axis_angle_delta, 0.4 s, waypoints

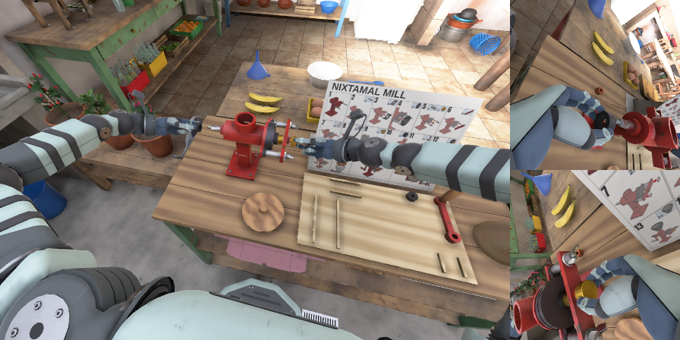R 551 -11 171, 2 100 0, 54 -1 -84, 24, tips 13 22 105, 20 59 105, 6 59 105, -8 36 47. L 542 306 169, 0 -100 0, -77 0 64, 21, tips 13 -21 105, 21 -55 105, 5 -54 105, -9 -35 47. Base. Camera 124 17 606, 56 13 -82, 23 -97 0

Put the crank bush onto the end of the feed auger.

right position: 0.1 0.1 -0.4; rotation: 0.00 1.00 -0.01 31.2; gripper: 0.9; thumb: 0.1 1.7 -0.5; index: -0.1 -0.8 -0.2; middle: 0.0 -0.7 -0.2; ring: 0.0 0.0 0.0
left position: 0.0 0.1 0.0; gripper: 0.7; thumb: 0.2 -1.7 -0.5; index: -0.2 0.9 -0.3; middle: 0.0 0.7 -0.2; ring: 0.0 -0.1 -0.1
base: 0.0 0.0 0.0
